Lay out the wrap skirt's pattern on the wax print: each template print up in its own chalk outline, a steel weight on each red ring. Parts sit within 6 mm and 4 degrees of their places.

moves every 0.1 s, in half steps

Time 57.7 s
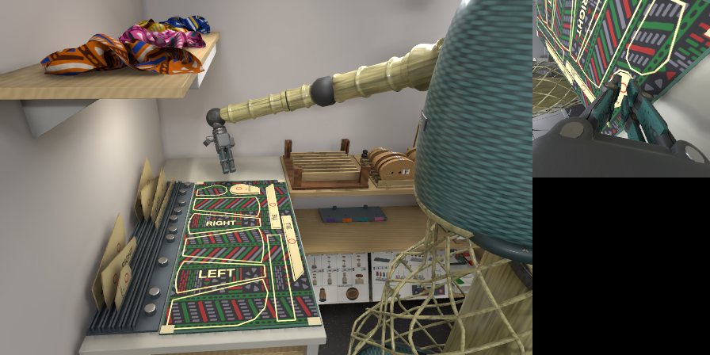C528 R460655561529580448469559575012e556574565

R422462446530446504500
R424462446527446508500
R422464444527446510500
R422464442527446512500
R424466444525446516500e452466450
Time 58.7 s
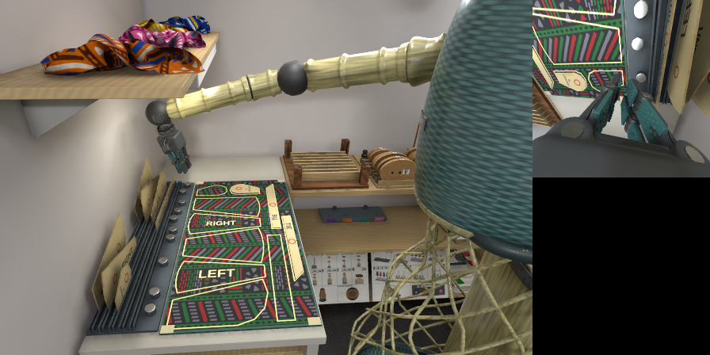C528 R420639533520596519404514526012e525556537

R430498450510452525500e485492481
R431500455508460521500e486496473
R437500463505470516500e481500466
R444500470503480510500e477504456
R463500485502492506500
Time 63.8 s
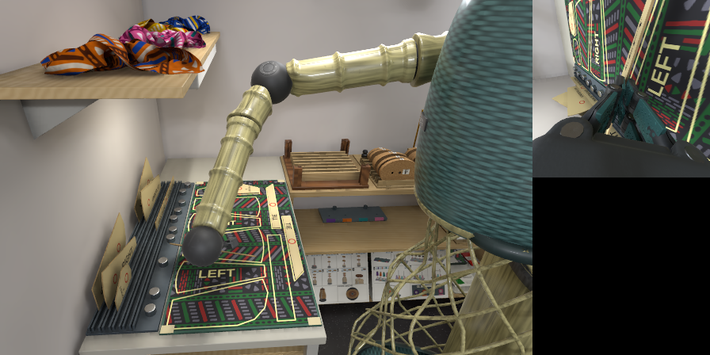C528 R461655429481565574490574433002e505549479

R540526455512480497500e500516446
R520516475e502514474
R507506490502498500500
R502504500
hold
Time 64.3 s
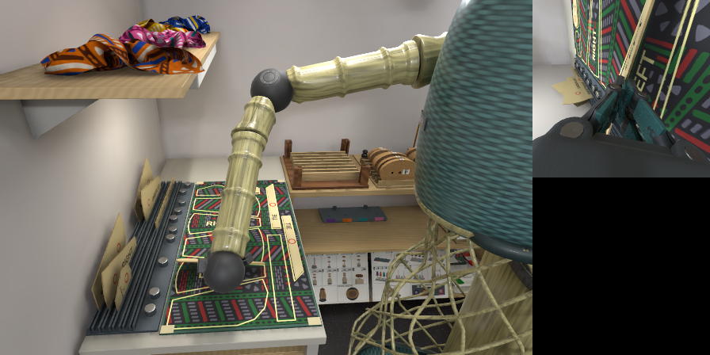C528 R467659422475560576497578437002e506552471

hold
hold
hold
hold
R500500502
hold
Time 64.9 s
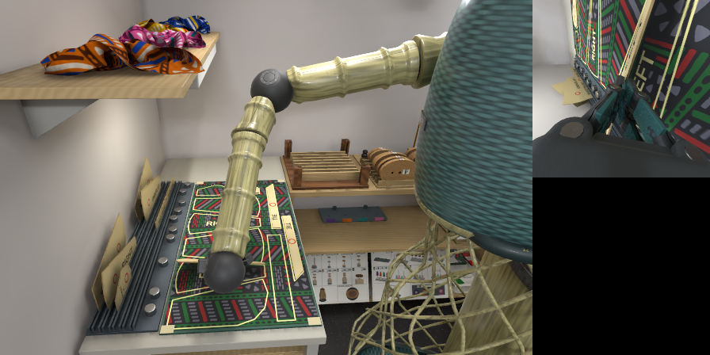C528 R467659422475560576497578437002e506552472

hold
hold
R500504500
R500510500500498500500
R500510498
R500506498500500500514
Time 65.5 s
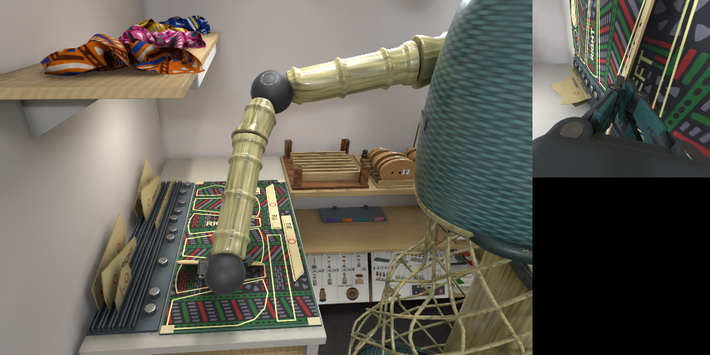C528 R467661422474560576497578437002e506553471

hold
hold
R500500500
R500502498
R501508492
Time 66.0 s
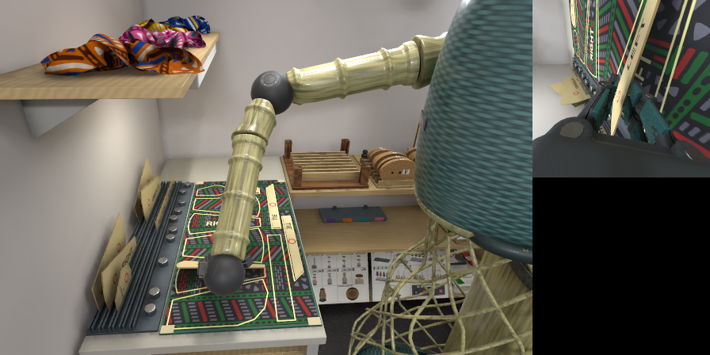C528 R466661422475560576497578437020e506554471

R499516486
R499526482
R498528480e508528481
R498520472
R499508466
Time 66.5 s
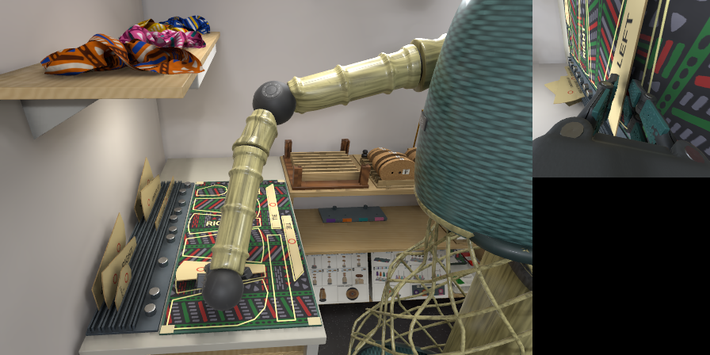C528 R466667417475560576497578437020e507559465

R499494462
R501488464
R500482474e501494490
R499480488
R500484498
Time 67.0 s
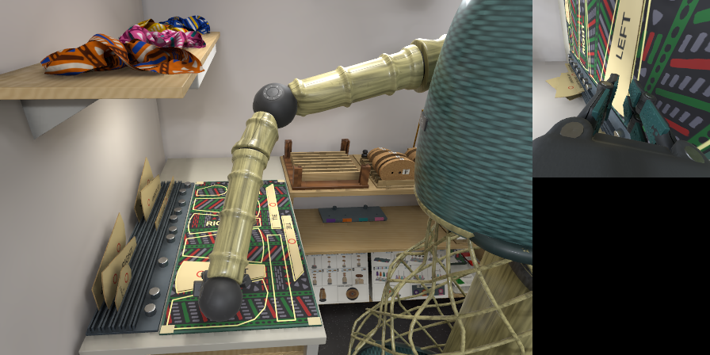C528 R466664409475560576497578437020e507559459

R500490498
hold
hold
R500498500
hold
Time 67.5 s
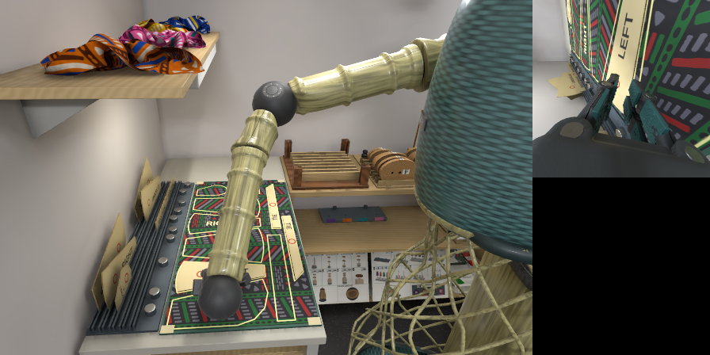C528 R466663409475560576497578437020e507558459

hold
hold
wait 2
R500498500e498502506
Re497504508
Re497504508
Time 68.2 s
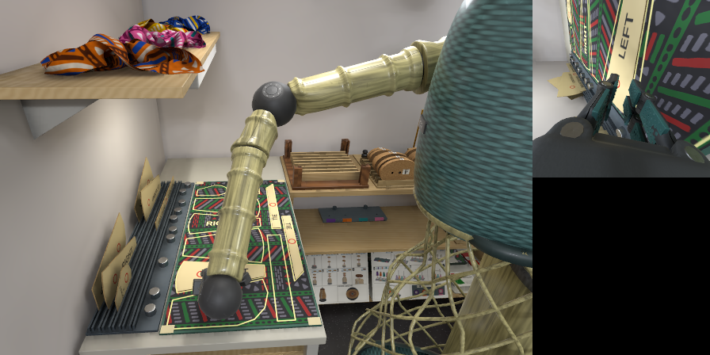C528 R466662409475560576497578437020e507558460

Re498504506
Re497508508
R500498500500500500500e495506508
Re495506510
Re495510510
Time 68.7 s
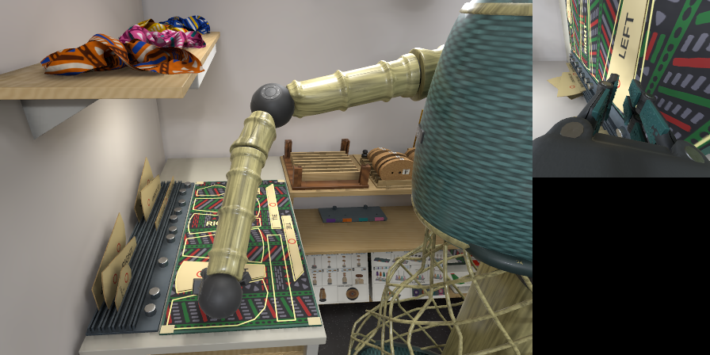C528 R466662409474561575497577437020e506560462

Re495512510
Re495512510
Re495510510
Re495512510
Re495514510
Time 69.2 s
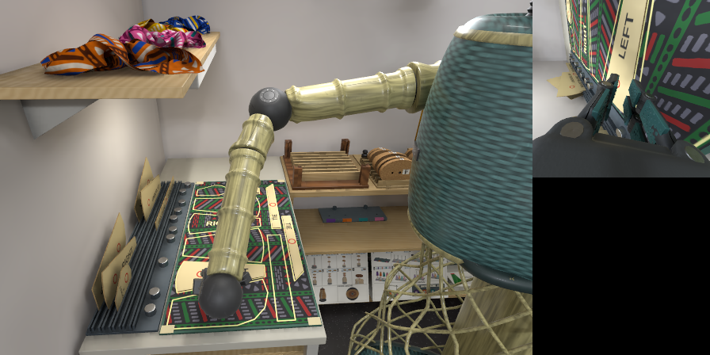C528 R466662409474561575497577437020e504563464

Re495514510
Re497516510
Re497514508
Re497514508
Re497516510
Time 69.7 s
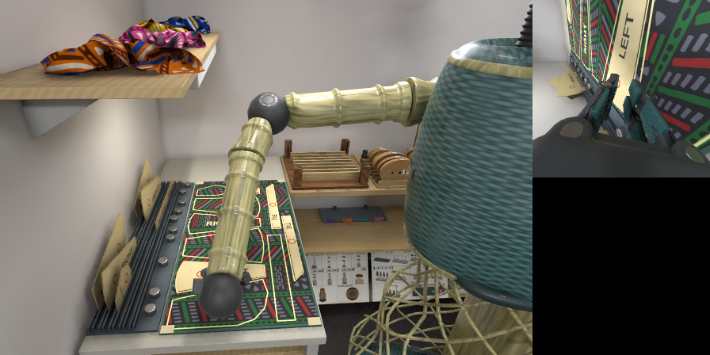C528 R466662409474561575497577437020e504567467

Re497516508
Re497516508
Re499516510
Re499518508
R498500500e499516508
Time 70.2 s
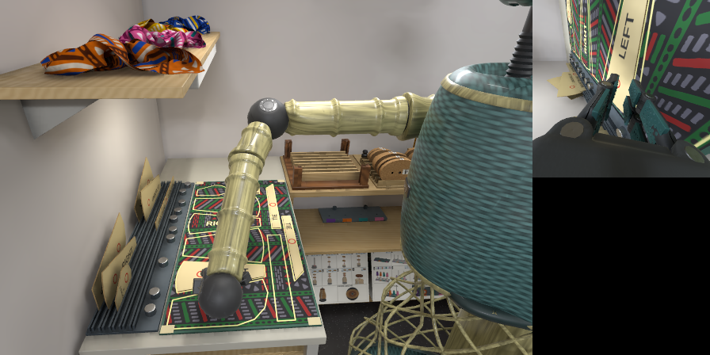C528 R466662409474561575497577437020e503572470

Re502512504
Re502510504
hold
R500500500e502508504
Re500514504
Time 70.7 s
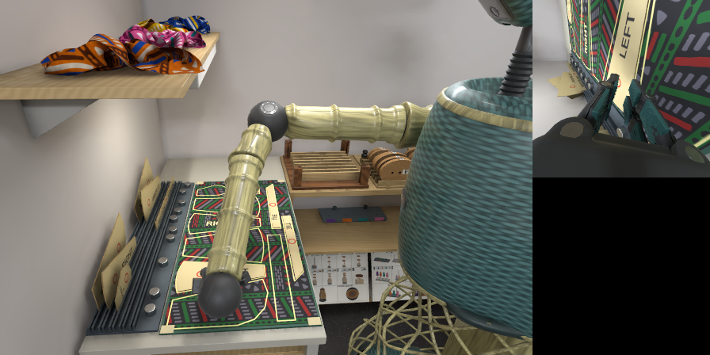C528 R466662409474560575497577437020e503574471

Re502512504
hold
hold
Re500504502
hold
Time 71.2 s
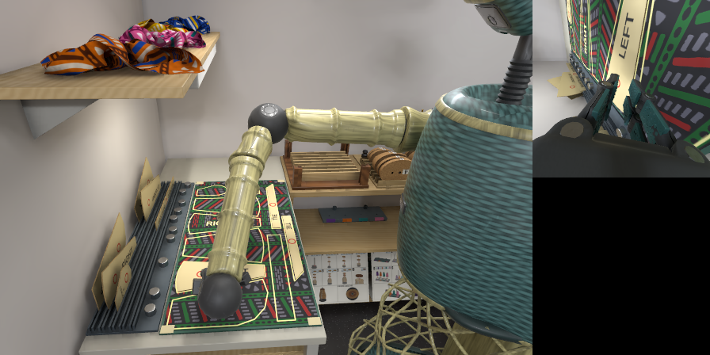C528 R466662409475560575497578437020e503576471

hold
hold
R500500500500500500492
R498496502498498500500e500486496
R494492502498496500500e502470496
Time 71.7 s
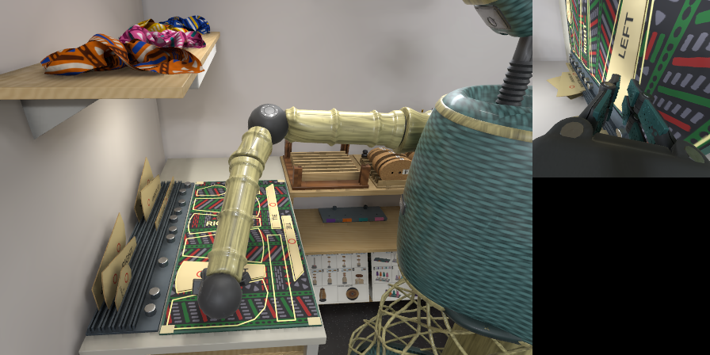C528 R466662409474561575497577437012e503575472

R486482503494486498500e506444506
R473474506486476495500e509424517
R455466513481464490500e515412545
R443462516477454486500
R436460517475448482500
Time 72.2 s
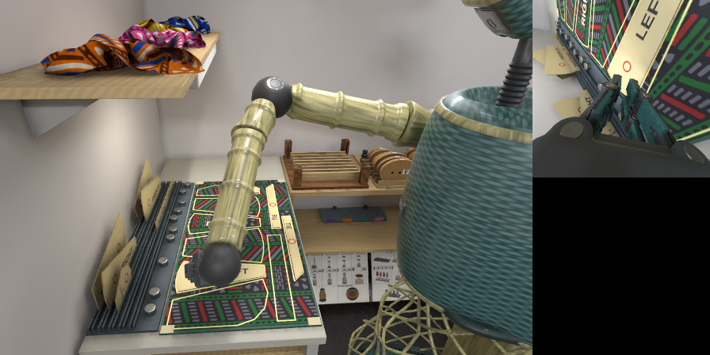C528 R456655412461571558520569430012e506557480

R434462517476444478500e520474610
R431462517478444476500e520490608
R429462517478444476500e520498598
R429462517482444475500e520506584
R428464519484444473500e513520565
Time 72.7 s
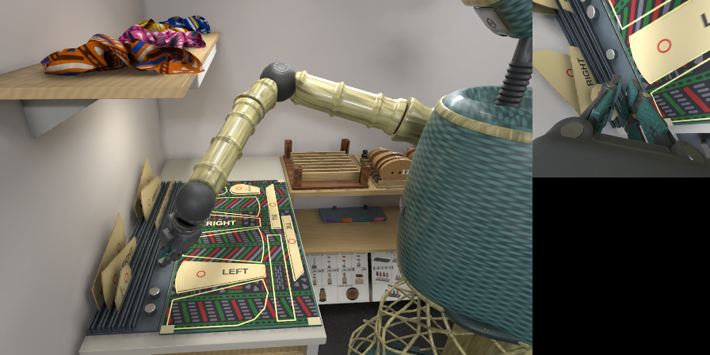C528 R438645416458588522567546442012e511553505

R426468518488444471500e505530542
R425476516490444469500e498540522
R427486512494446469500e488546493
R427494512498446472500e482546469
R427498510502450474500e476546442
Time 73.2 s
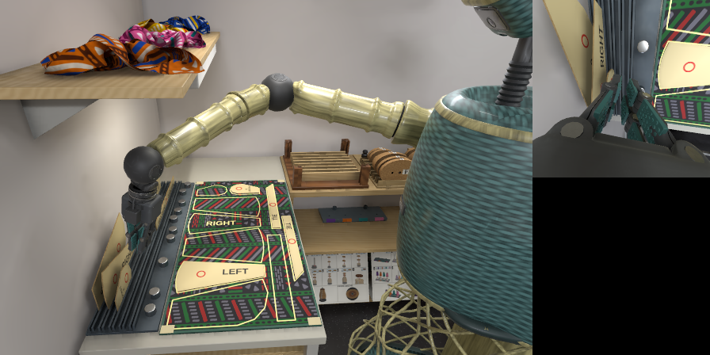C528 R418639420481598500597519483012e510563507

R429500509504458478500e476542426
R437500505503470484500
R448500504503482492500
R466500499502492498500
R482500499
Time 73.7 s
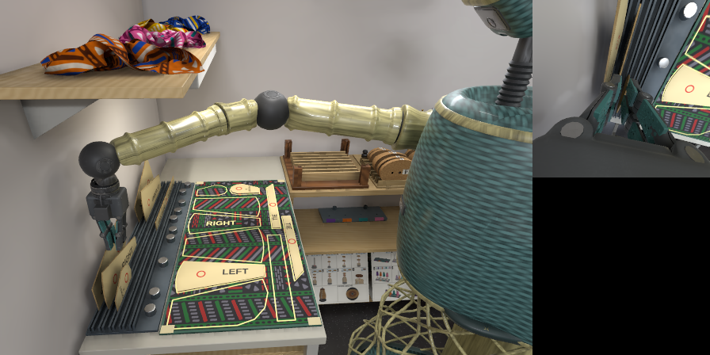C528 R403639422495600499600505508012e505571489

R492500499
R496500500
hold
hold
R500498500500500500500
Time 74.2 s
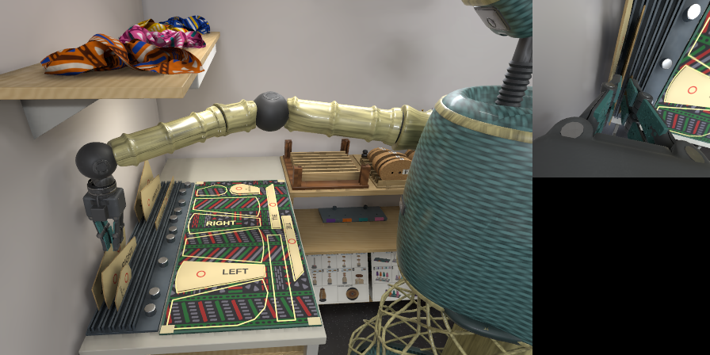C528 R401639421494600499600506508012e505571487

hold
R500500500
hold
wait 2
R500514502
R500530502
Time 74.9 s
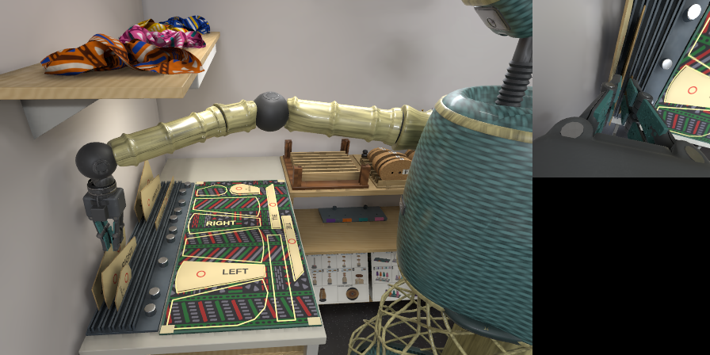C528 R401640421494600499600506508012e505572487

R500546498e500526500
R502550498e498530500
R502542498500500498500e498528496
R502530500e498518496
R502520498e496514496
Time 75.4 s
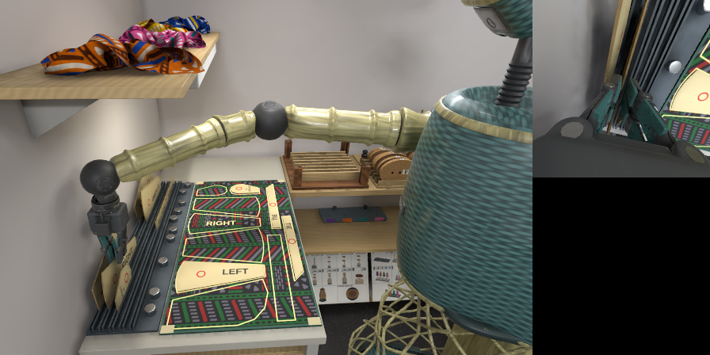C528 R401651421496600499600505508012e504578486

R502512498500500498488
hold
R502504500
hold
R500500500
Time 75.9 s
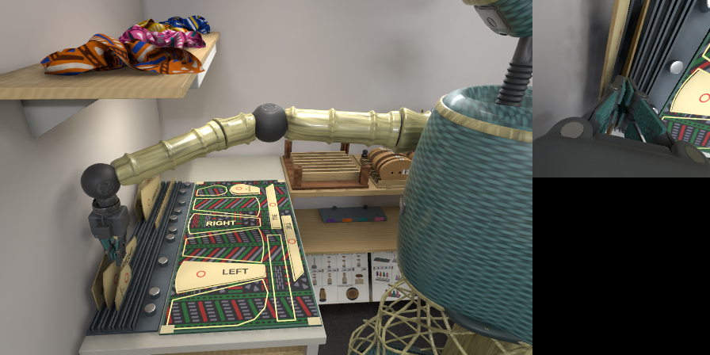C528 R402653421496600499600504508002e504579486

R500488500
R500470500
R500440500
R500418500e506456504
R502412500e504456502
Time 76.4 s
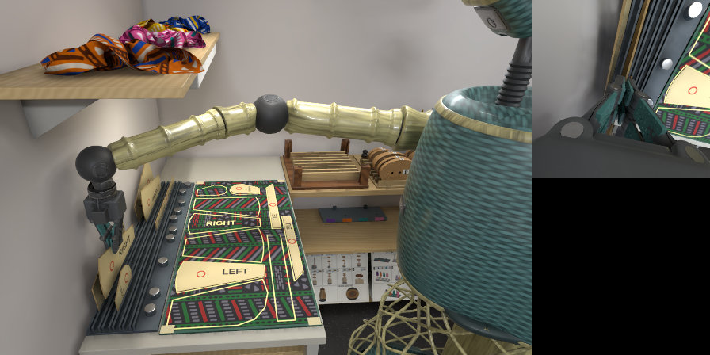C528 R402639421496600499600504508002e505573486

R504422502e506460504
R509446509e505474516
R519470519500502498500e506482531
R529490534501512492500e509486541
R536496547499520486500e507496545
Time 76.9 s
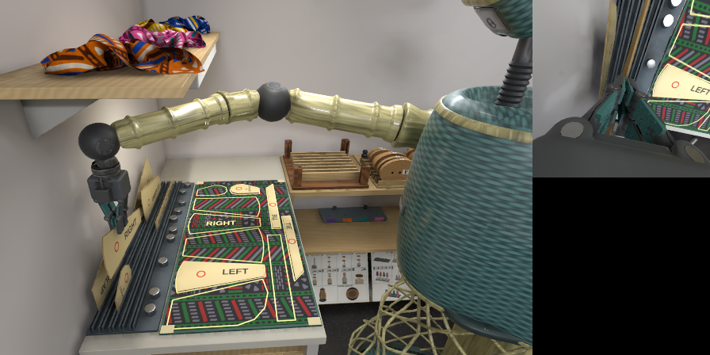C528 R406629426498600500600502504002e506565493

R540500555498530480500
R541502561498538474500
R541502567496542470500
R541502571494542469500e512520553
R542504575490544471500
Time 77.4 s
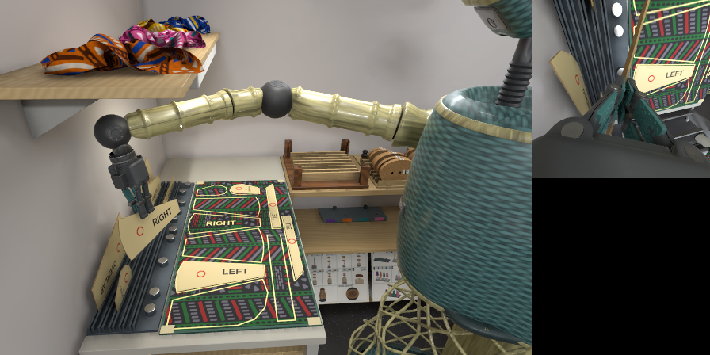C528 R418629444521597492592477467002e509567507

R544508578488544471500
R546510578486544473500
R550516580484544475500e536536599
R554524584482544477500e548544610
R557536587480544476500e559548615
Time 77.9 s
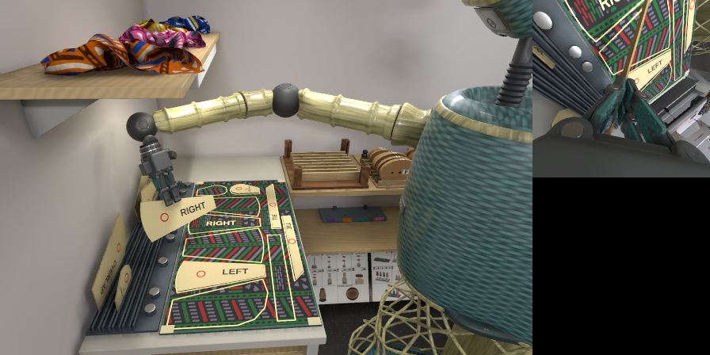C528 R429633464534589470568455442002e519574532

R559544587478544478500e571552618
R564552585475544480500e581556619
R569558588473544482500e595564620
R572560586473542484500e604562612
R572558580475540488500e610560603
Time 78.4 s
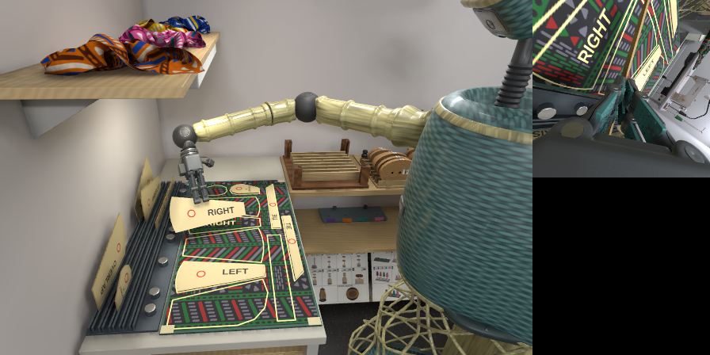C528 R449648489527572436529430435002e542589564

R569556572477538490500
R556552556481530492500
R537542539486520495500
R519528517492510497500
R508514505
